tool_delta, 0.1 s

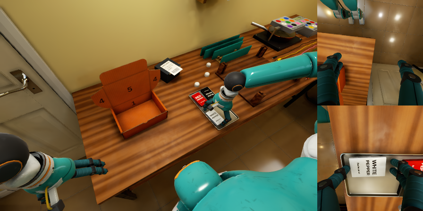R 272 606 368, 0 100 0, -53 0 85, 94, tips 0 -56 145, 12 54 147, -12 54 147. L -232 437 52, 1 100 -1, -85 0 -52, 126, tips 0 75 146, 12 -74 147, -12 -74 147. Base. Camera 631, -1 82 58, 100 1 0

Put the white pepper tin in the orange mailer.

R500502507500500500499t500501500i500500500m500500499 L500500500t500500500i500500500m500500500 B500500500
